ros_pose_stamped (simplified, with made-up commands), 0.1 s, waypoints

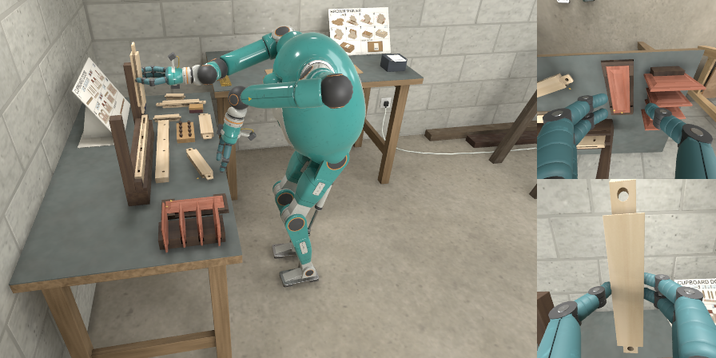R 649 89 1154, 100 -2 2, -2 -100 2, 34, tips 0 -25 145, 12 26 146, -12 26 146. L 401 388 958, 28 0 -96, 9 100 3, 51, tips 0 34 145, 12 -33 146, -12 -33 146. Base. Camera 484 1562 1703, -16 -80 -57, -98 19 1
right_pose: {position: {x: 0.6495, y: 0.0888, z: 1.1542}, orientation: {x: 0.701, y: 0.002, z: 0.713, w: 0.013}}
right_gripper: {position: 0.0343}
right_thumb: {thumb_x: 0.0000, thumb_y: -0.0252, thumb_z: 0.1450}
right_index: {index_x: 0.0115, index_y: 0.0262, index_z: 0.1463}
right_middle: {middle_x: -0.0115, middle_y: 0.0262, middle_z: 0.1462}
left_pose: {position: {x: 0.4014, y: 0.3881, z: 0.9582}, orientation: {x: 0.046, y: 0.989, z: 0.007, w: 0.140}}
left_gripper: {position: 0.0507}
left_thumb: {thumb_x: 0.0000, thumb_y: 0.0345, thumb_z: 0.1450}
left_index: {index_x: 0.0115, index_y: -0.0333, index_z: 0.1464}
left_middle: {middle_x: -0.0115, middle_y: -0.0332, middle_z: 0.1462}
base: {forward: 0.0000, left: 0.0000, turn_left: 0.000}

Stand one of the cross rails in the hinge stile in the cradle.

right_pose: {position: {x: 0.6494, y: 0.0928, z: 1.0683}, orientation: {x: 0.702, y: 0.004, z: 0.712, w: 0.016}}
right_gripper: {position: 0.0201}
right_thumb: {thumb_x: 0.0000, thumb_y: 0.0027, thumb_z: 0.1334}
right_index: {index_x: 0.0115, index_y: 0.0026, index_z: 0.1383}
right_middle: {middle_x: -0.0115, middle_y: 0.0033, middle_z: 0.1382}
left_pose: {position: {x: 0.4012, y: 0.3881, z: 0.9585}, orientation: {x: 0.046, y: 0.989, z: 0.007, w: 0.140}}
left_gripper: {position: 0.0512}
left_thumb: {thumb_x: 0.0000, thumb_y: 0.0340, thumb_z: 0.1450}
left_index: {index_x: 0.0115, index_y: -0.0337, index_z: 0.1464}
left_middle: {middle_x: -0.0115, middle_y: -0.0327, middle_z: 0.1462}
base: {forward: -0.0002, left: 0.0003, turn_left: 0.000}
